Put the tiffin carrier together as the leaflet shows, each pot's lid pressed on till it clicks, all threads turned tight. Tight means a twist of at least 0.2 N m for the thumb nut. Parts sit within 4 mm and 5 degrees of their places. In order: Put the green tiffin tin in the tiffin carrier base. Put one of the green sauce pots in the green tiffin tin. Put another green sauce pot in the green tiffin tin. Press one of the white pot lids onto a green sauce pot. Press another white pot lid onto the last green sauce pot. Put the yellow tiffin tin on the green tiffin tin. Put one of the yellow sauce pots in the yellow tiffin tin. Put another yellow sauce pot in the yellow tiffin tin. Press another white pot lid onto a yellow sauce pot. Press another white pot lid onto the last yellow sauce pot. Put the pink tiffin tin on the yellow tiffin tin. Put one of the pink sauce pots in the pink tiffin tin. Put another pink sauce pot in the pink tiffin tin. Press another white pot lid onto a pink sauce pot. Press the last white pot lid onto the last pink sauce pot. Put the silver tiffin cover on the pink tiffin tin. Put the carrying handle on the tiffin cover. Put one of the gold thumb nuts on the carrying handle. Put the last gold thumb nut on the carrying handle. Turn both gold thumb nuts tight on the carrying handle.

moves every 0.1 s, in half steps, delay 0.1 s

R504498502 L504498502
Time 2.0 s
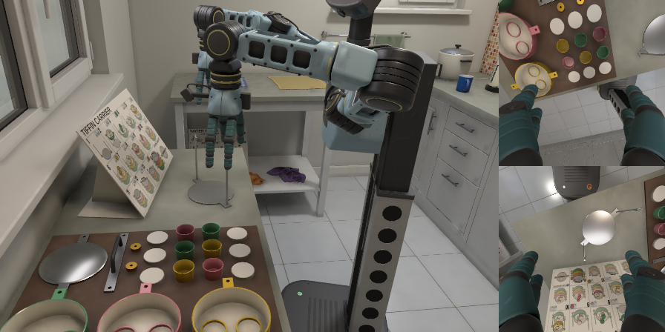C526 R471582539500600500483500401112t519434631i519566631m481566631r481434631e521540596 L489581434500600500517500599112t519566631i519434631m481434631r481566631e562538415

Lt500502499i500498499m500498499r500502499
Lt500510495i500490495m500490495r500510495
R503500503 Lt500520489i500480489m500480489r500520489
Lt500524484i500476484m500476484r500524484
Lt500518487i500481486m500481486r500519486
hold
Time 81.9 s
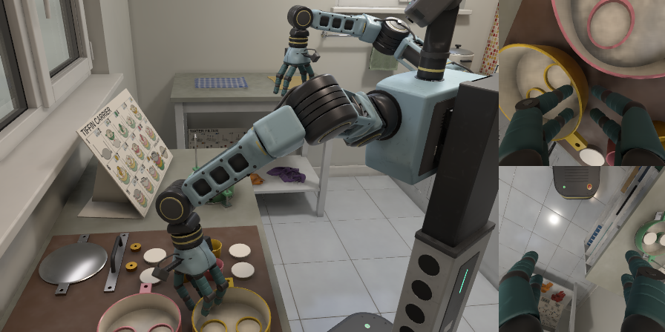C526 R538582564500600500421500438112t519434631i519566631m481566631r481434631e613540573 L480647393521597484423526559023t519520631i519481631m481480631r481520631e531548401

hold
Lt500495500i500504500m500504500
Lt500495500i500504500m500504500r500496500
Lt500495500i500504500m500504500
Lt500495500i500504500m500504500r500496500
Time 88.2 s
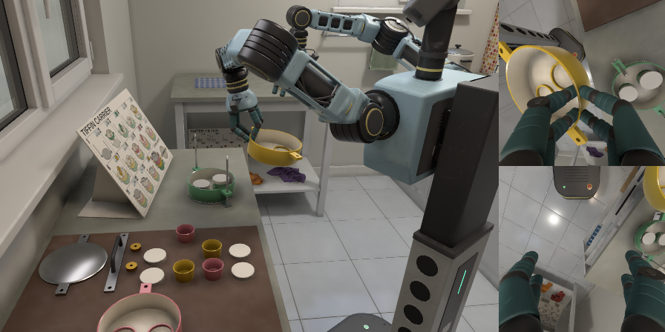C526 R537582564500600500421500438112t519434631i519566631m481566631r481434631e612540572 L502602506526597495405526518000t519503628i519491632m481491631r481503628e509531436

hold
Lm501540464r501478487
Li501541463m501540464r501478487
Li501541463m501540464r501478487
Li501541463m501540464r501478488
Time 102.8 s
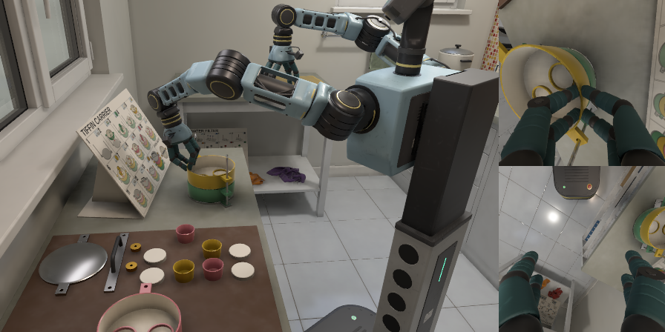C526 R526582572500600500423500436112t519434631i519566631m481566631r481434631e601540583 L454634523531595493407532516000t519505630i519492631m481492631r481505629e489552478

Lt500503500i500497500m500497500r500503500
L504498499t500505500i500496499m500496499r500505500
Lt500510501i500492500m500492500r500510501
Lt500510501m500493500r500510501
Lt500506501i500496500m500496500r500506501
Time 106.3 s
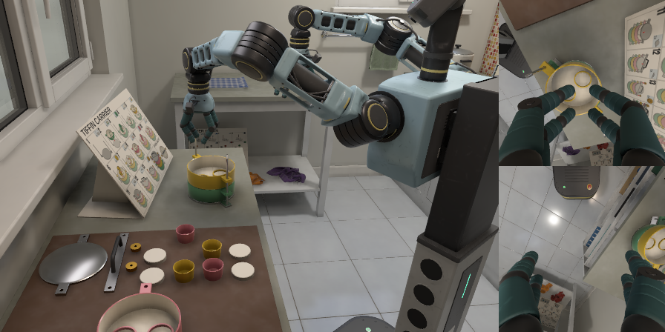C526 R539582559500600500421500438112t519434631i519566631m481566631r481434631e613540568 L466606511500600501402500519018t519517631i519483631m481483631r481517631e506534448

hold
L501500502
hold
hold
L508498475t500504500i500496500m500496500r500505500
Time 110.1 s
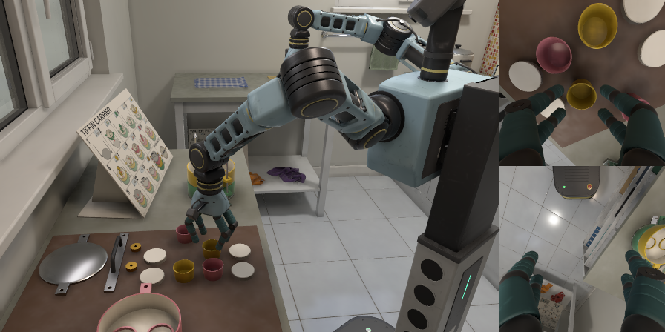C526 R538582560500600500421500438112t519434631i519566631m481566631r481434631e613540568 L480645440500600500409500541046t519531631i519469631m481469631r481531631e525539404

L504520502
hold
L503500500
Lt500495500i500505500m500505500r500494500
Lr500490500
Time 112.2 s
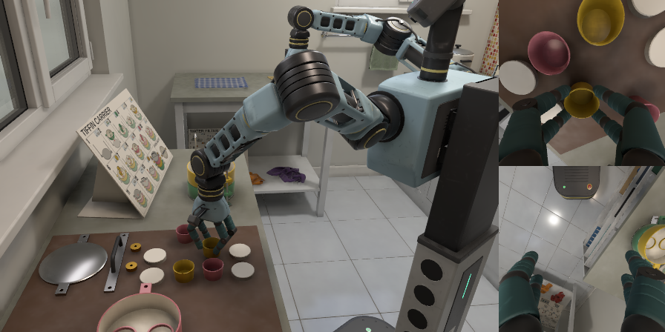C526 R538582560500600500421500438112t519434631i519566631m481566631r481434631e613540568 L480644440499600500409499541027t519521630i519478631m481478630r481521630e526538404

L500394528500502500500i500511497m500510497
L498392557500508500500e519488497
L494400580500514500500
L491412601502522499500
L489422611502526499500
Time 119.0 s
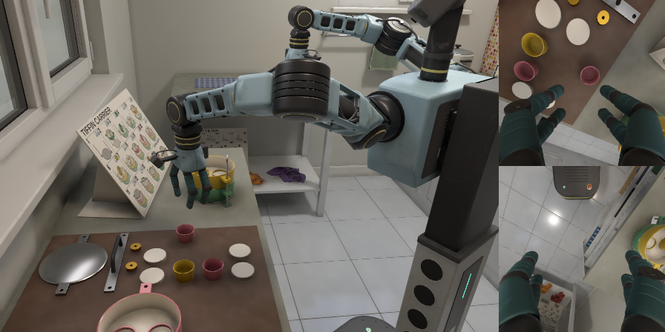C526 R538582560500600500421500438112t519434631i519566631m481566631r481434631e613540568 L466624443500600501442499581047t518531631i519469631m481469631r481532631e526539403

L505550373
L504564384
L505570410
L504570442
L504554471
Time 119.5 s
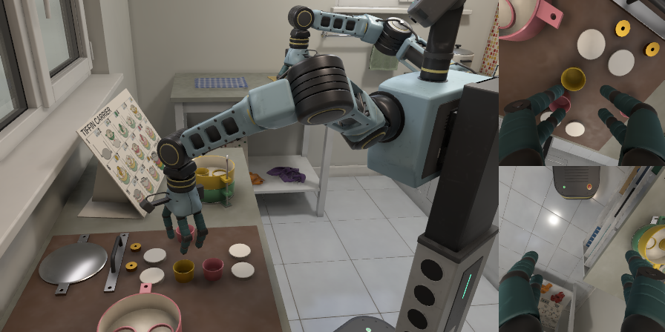C526 R538582559500600500421500438112t519434631i519566631m481566631r481434631e613540568 L466636422500600501442499581047t518531631i519469631m481469631r481532631e529541400

L504530489
hold
hold
hold
hold
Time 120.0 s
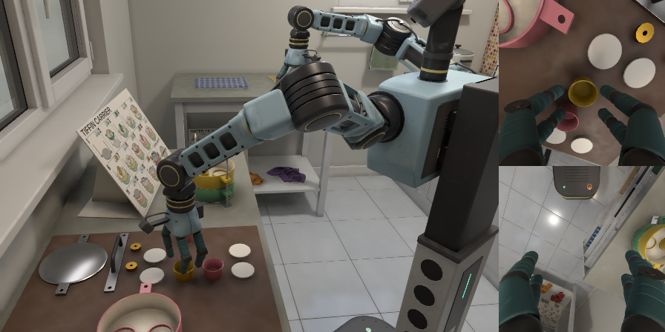C526 R538582560500600500421500438112t519434631i519566631m481566631r481434631e613540568 L466641419500600500442499581047t518531631i519469631m481469631r481532631e527543400

L500514500
L498528501
L500534503
L501530502
L503518500
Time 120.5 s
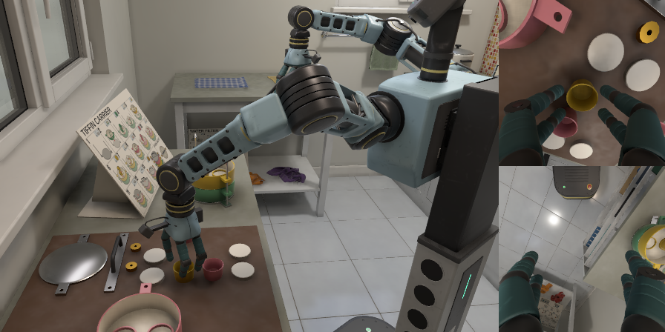C526 R538582560500600500421500438112t519434631i519566631m481566631r481434631e613540568 L466646420500600500442500581047t518531631i519469631m481469631r481532631e525545401

hold
hold
L503498500500500500500t500495500i500505500m500504500r500495500
Li500509500
Lt500495500i500504500m500504500r500495500
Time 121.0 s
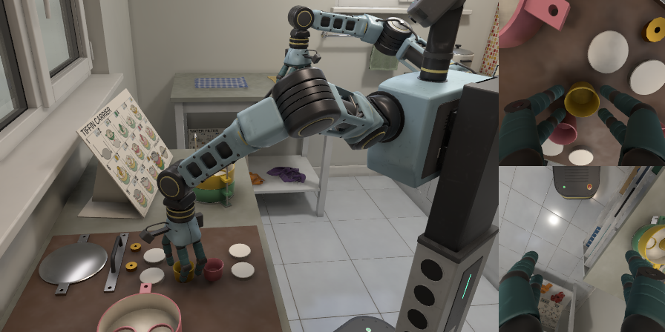C526 R538582560500600500421500438112t519434631i519566631m481566631r481434631e613540568 L466647420500600500442500581042t518529631i519471631m481470631r481530631e524545401

Lt500495500i500504500m500504500r500495500
Lt500495500i500504500m500504500r500495500
Lm500504500r500496500
Lt500499500i500500501m500500501r500499500
Lt500491497i500513496m500513497r500486496
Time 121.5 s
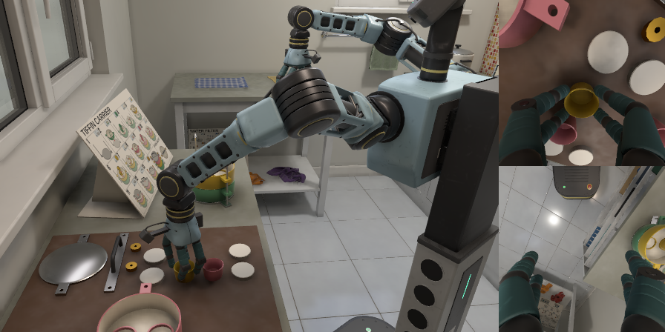C526 R538582560500600500421500438112t519434631i519566631m481566631r481434631e613540568 L466647420500600500442500581031t518523631i519476631m481475631r481524631e524545401

Lt500483494i500525490m500525491r500475490
Lm500525490
Lt500489496i500518493m500518493r500482493
Lt500492497i500514495m500514495r500486495
Lt500494498i500512496m500512496r500488496
Lt499495499i500510497m500510497r500490497
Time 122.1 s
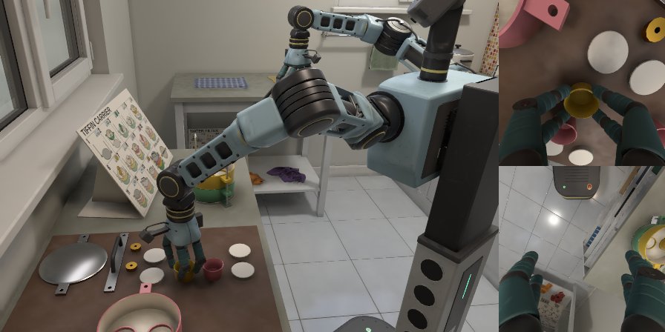C526 R538582560500600500421500438112t519434631i519566631m481566631r481434631e613540568 L466647420500600500442500581026t519520630i519479630m481477630r481522630e524545401

L503494500
L503472500
L504444502m500509497r500490497
L506414516i500509497
L510394536
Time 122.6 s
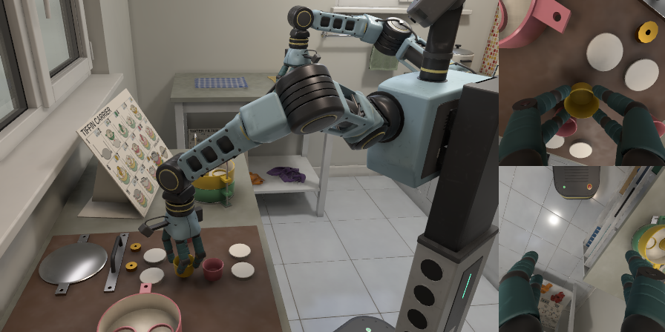C526 R538582560500600500421500438112t519434631i519566631m481566631r481434631e613540568 L466638421499600500442500581026t519521630i519478630m481477630r481522630e527542401

L515396568
L520410595
L524428616e495486512
L523438624
L524444628
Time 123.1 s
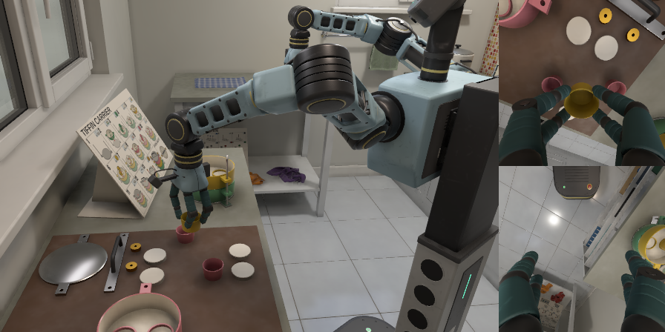C526 R538582560500600500421500438112t519434631i519566631m481566631r481434631e613540568 L469621440499600500442500581026t519521630i519478630m481477630r481522630e530536403

L526444630
L527446631
L527444631
L527446631
L527450631
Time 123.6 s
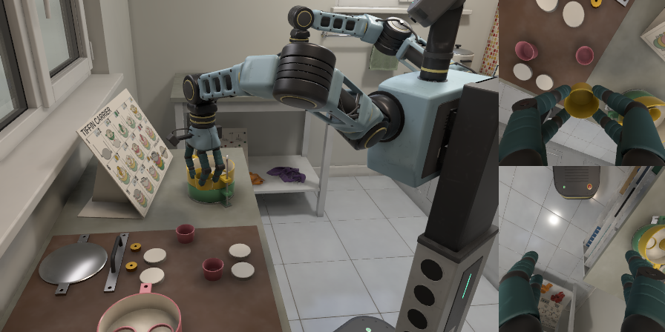C526 R538582560500600500421500438112t519434631i519566631m481566631r481434631e613540568 L474609468499600499442500581026t519521630i519478630m481477630r481522630e521537409

L525458633e439508567
L525466636e444490586
L526478640
L528490641
L529498643
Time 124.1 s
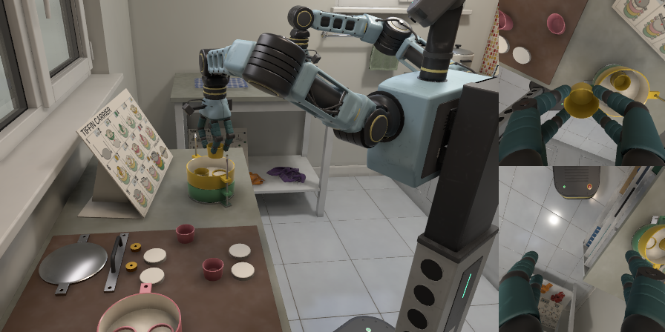C526 R538582560500600500421500438112t519434631i519566631m481566631r481434631e613540568 L480603499500600499442501581026t519521630i519478630m481477630r481522630e511533428

L530504642
L529514640e478498626
L528532633e470528614
L522562607e461556590
L515590574e467558570
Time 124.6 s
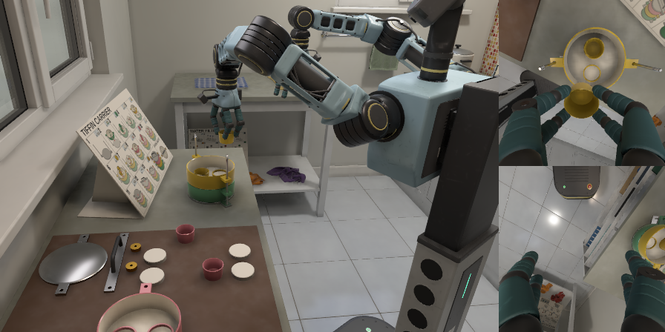C526 R538582560500600500421500438112t519434631i519566631m481566631r481434631e613540568 L485610527500600499442501582026t519521630i519478630m481477630r481522630e506533454

L508594538e475548545
L504580515e485534528
L505548503
L504522499
hold
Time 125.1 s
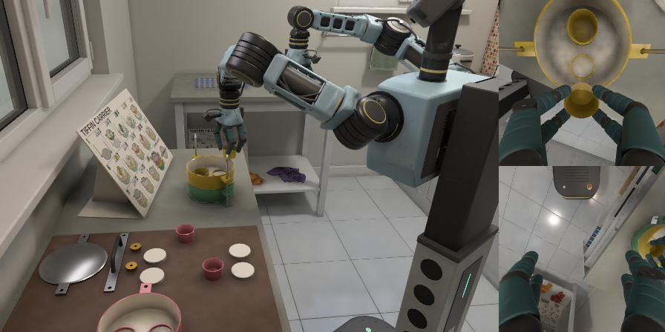C526 R538582560500600500421500438112t519434631i519566631m481566631r481434631e613540568 L486622530500600500442500581026t519521630i519478630m481477630r481522630e503540460

hold
L502500499
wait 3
L502500499
hold
hold
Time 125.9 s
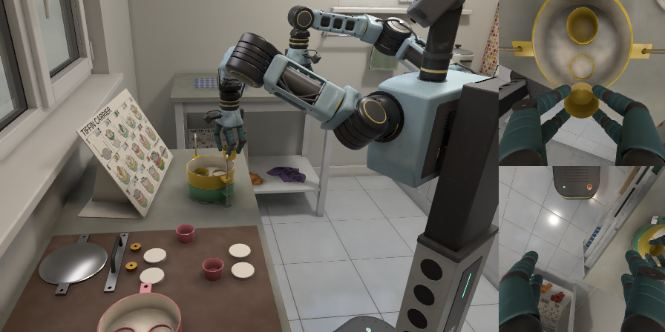C526 R538582560500600500421500438112t519434631i519566631m481566631r481434631e613540568 L486623530500600500442500581026t519521630i519478630m481477630r481522630e502540460

L486502486
L469508476
L461526470
L467544473
L480554483
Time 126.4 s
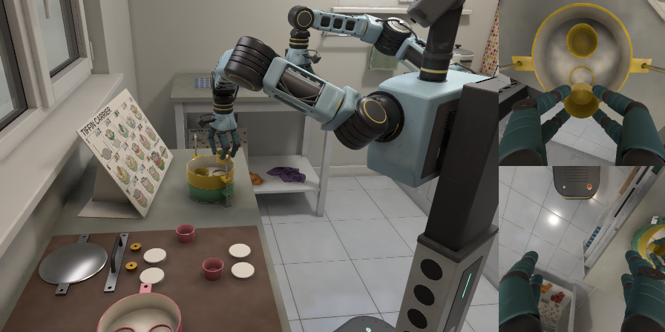C526 R538582559500600500421500438112t519434631i519566631m481566631r481434631e613540568 L479628525500600500442500581026t519521630i519478630m481477630r481522630e501543457

L494554492
L502542499
L503528500
L502514499
hold
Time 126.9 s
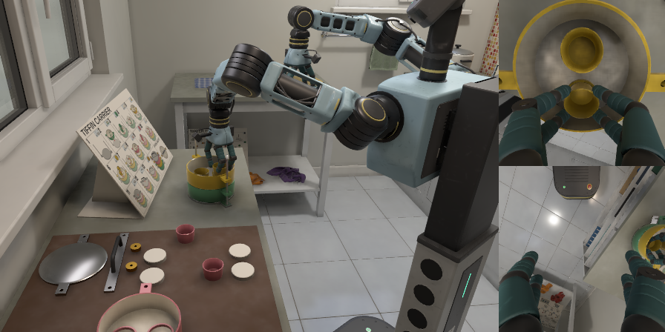C526 R538582560500600500421500438112t519434631i519566631m481566631r481434631e613540568 L478636525500600500442500581026t519521630i519478630m481477630r481522630e500546459

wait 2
Lt500496499i500508498m500508498r500492498
Lt500499500i500503500m500503500r500497500
Lt500501500i500499500m500499500r500501500
Lt500503500i500497500m500497500r500503500
Lt500505500i500495500m500495500r500505500
Lt500507500i500494500m500494500r500506500
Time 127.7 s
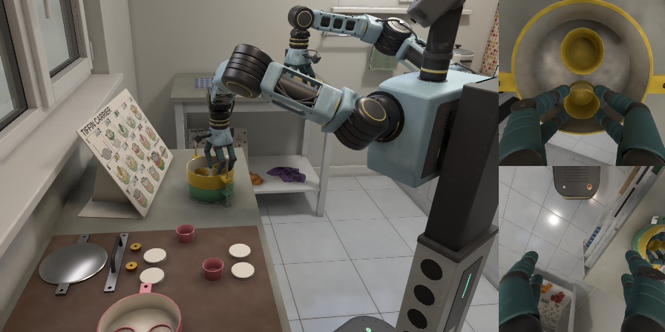C526 R538582560500600500421500438112t519434631i519566631m481566631r481434631e613540568 L478636525500600500442500581033t519524631i519475630m481474630r481525631e500546459

Lr500504500
Lm500496500
L506494500t500505500i500494500m500491500r500506500
L504474499m500491500
L504448499m500491501
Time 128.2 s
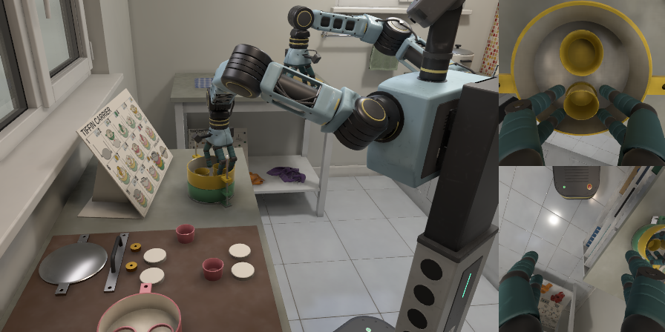C526 R538582560500600500421500438112t519434631i519566631m481566631r481434631e613540568 L478635525500600500442500581048t519532631i519468630m481467630r481531631e500546459

L504416499
L505392496m500502500e511472475
L509384477i500499501m500504500
L513388453499502498500
L520412421497506500500
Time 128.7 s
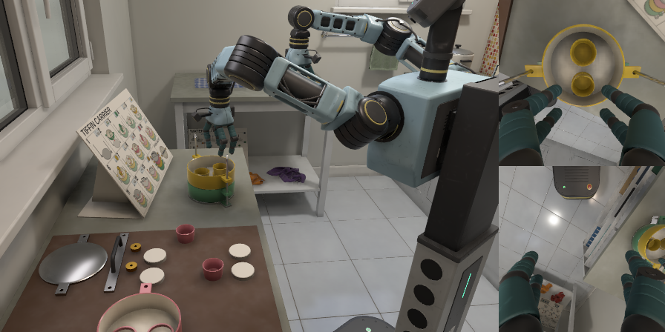C526 R538582560500600500421500438112t519434631i519566631m481566631r481434631e613540568 L480612520500600501442499582052t519533631i519466631m481465631r481534631e502539450

L525438396497512500500
L530466378497516500500m500501500
L531486372499518498500e509572364
L532496376499518498500e508608373
L530502386497518500500e505662394
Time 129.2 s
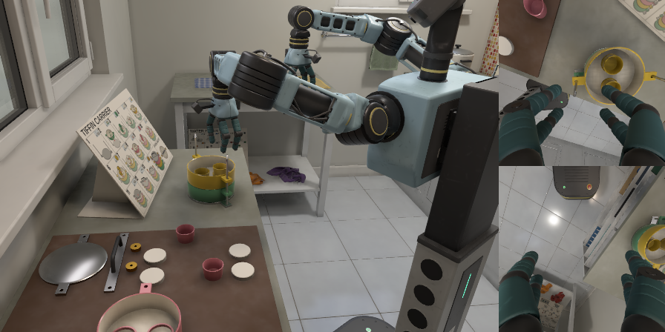C526 R538582559500600500421500438112t519434631i519566631m481566631r481434631e613540568 L484606497500600501451499587052t519533631i519465631m481465631r481534631e505549422

Re496504498 L530510399497520500500e506720435
L530524405497520500500e522726461
L530538402496518498500e548662457
L526552392494516500500e573598438
L526562384494516500500e592562423
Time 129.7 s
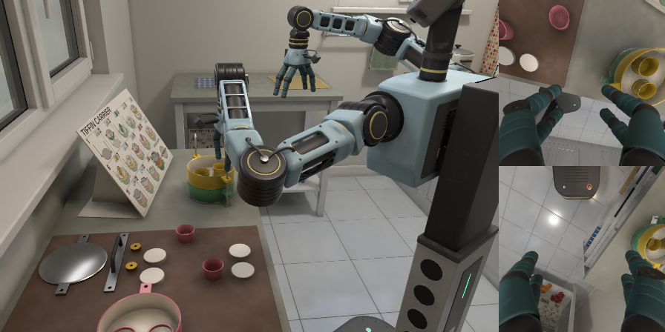C526 R538582560500600500421500438112t519434631i519566631m481566631r481434631e613540568 L490613474500600502465498594052t519533631i519465631m481466631r481534631e512589410

L524568383496518501500e606548421
L523572384496520501500e616540426
L524576388496520501500
L526580397496516501500
L528586409497512500500
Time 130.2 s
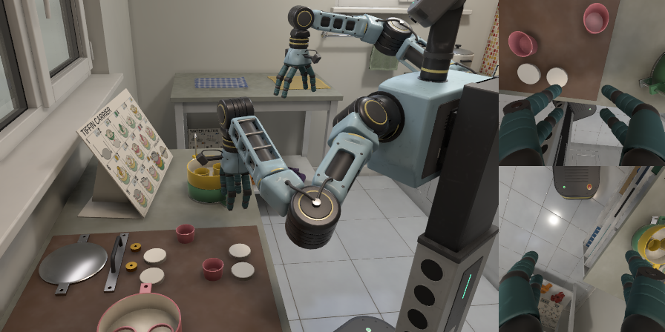C526 R538582560500600500421500438112t519434631i519566631m481566631r481434631e613540568 L494629450500600501477499597052t519533631i519465631m481466631r481534631e536600395

L525588424
L519582448497504500500e579520488
L511566470e550516497
L505540488
hold
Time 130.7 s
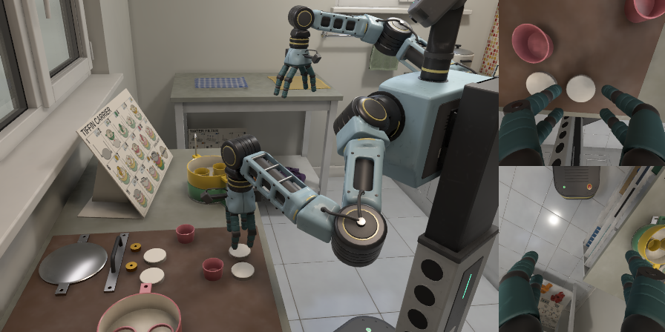C526 R538582560500600500421500438112t519434631i519566631m481566631r481434631e613540568 L497643442500600500480500598052t519533631i519465631m481466631r481534631e552604392

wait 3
L503498500
hold
L503498503
hold
hold
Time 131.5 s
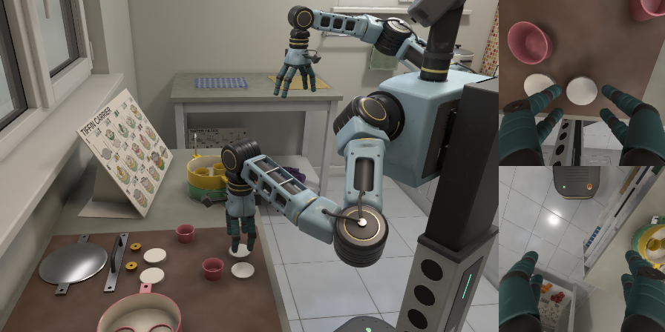C526 R538582560500600500421500438112t519434631i519566631m481566631r481434631e613540568 L497644442500600500480500598052t519533631i519465631m481466631r481534631e553604392

hold
L503518497
L503538497
L503548497
L504542499
L503526500
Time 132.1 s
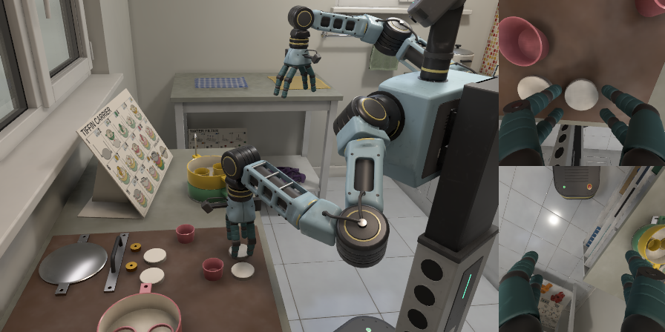C526 R538582560500600500421500438112t519434631i519566631m481566631r481434631e613540568 L497650442500600500480500598052t519533631i519465631m481466631r481534631e554605392

hold
L503502500501500502500
Lt500494501i500506500m500506500r500494501
Lt500489501i500512500m500512500r500488501
Lt500490500i500512500m500512500r500489500
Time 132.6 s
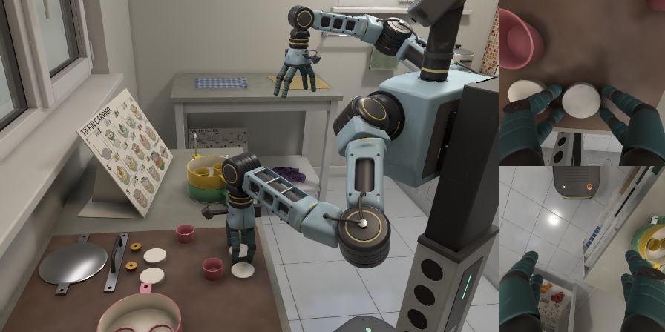C526 R538582560500600500421500438112t519434631i519566631m481566631r481434631e613540568 L497652442500600500480500598043t519528631i519469632m481470631r481530631e555605392

Lt500489497i500517496m500516496r500484496
Lt500481493i500529489m500529489r500471489
Lt500479491i500533485m500533485r500469486
Lt499481493i500531487m500531487r500471488
Lt499481493i500531487m500532486r500470487
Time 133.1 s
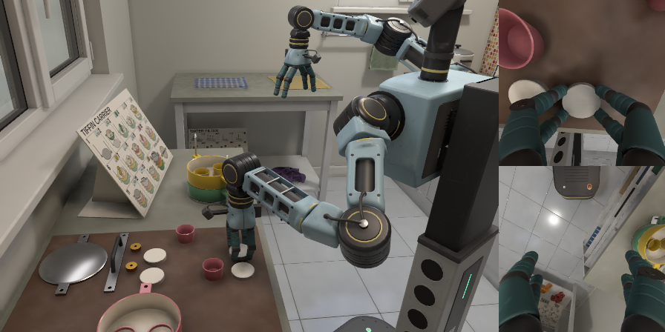C526 R538582560500600500421500438112t519434631i519566631m481566631r481434631e613540568 L497652442500600500480500598034t520524630i519474631m481474631r481524631e555605392

Lt499479492i500533485m500534485r500468485
Li500534485
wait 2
L502474499
L501444502
L497410513
L495390528500498500500
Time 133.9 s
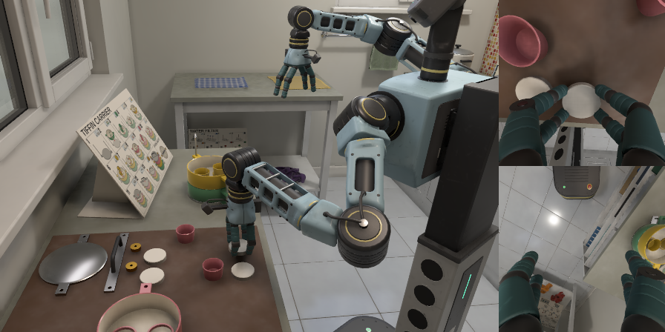C526 R538582560500600500421500438112t519434631i519566631m481566631r481434631e613540568 L497645442500600500480500598034t520524630i519474631m481474631r481524631e553604392

L485386554500494500500e402474511
L479394578500488500500e376452518
L475406597499484498500e361438531
L474412608500480500500e361428546
L475416613500480500500
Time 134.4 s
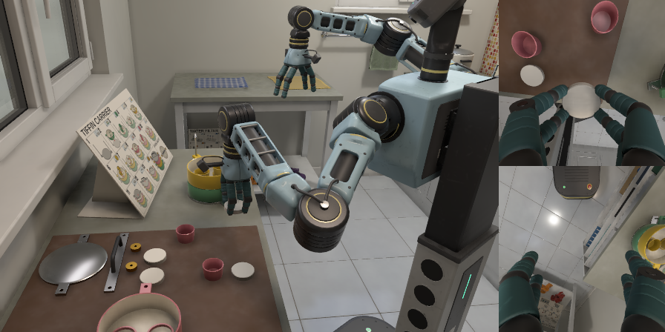C526 R538582560500600500421500438112t519434631i519566631m481566631r481434631e613540568 L492623458500600500471500596034t520524630i519474631m481474631r481524631e528595397

L473418614501478502500
L473424617503478500500
L471432621503478500500
L468452626503478500500
L466470633501478502500
